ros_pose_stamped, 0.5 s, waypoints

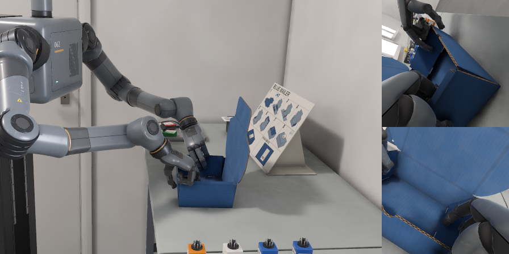R 530 -102 58, 0 18 -98, 96 26 5, 28, tips 22 26 121, 28 97 124, 6 44 73, -13 40 66. L 553 130 44, 43 8 -90, -28 96 -5, 6, tips 15 -41 121, 25 -64 123, 6 -64 123, -14 -43 56. Base. Camera 762 -1370 600, -16 95 -27, 98 18 5
right_pose: {position: {x: 0.5299, y: -0.1020, z: 0.0578}, orientation: {x: -0.604, y: -0.792, z: -0.070, w: 0.054}}
right_gripper: {position: 0.0279}
right_thumb: {thumb_x: 0.0219, thumb_y: 0.0263, thumb_z: 0.1211}
right_index: {index_x: 0.0282, index_y: 0.0973, index_z: 0.1244}
right_middle: {middle_x: 0.0056, middle_y: 0.0442, middle_z: 0.0732}
right_ring: {ring_x: -0.0131, ring_y: 0.0404, ring_z: 0.0662}
left_pose: {position: {x: 0.5532, y: 0.1298, z: 0.0443}, orientation: {x: -0.144, y: 0.964, z: 0.008, w: 0.222}}
left_gripper: {position: 0.0060}
left_thumb: {thumb_x: 0.0153, thumb_y: -0.0414, thumb_z: 0.1208}
left_index: {index_x: 0.0251, index_y: -0.0637, index_z: 0.1235}
left_middle: {middle_x: 0.0056, middle_y: -0.0641, middle_z: 0.1231}
left_ring: {ring_x: -0.0136, ring_y: -0.0432, ring_z: 0.0562}
base: {forward: 0.0000, left: 0.0000, turn_left: 0.000}

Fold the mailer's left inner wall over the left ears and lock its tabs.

right_pose: {position: {x: 0.5269, y: -0.1002, z: 0.0438}, orientation: {x: -0.605, y: -0.791, z: -0.066, w: 0.066}}
right_gripper: {position: 0.0241}
right_thumb: {thumb_x: 0.0218, thumb_y: 0.0299, thumb_z: 0.1220}
right_index: {index_x: 0.0284, index_y: 0.0971, index_z: 0.1245}
right_middle: {middle_x: 0.0056, middle_y: 0.0439, middle_z: 0.0741}
right_ring: {ring_x: -0.0132, ring_y: 0.0405, ring_z: 0.0663}
left_pose: {position: {x: 0.5544, y: 0.1341, z: 0.0263}, orientation: {x: -0.146, y: 0.965, z: 0.013, w: 0.219}}
left_gripper: {position: 0.0000}
left_thumb: {thumb_x: 0.0194, thumb_y: -0.0645, thumb_z: 0.1097}
left_index: {index_x: 0.0240, index_y: -0.0501, index_z: 0.1187}
left_middle: {middle_x: 0.0056, middle_y: -0.0505, middle_z: 0.1173}
left_ring: {ring_x: -0.0134, ring_y: -0.0428, ring_z: 0.0566}
base: {forward: 0.0000, left: 0.0000, turn_left: 0.001}
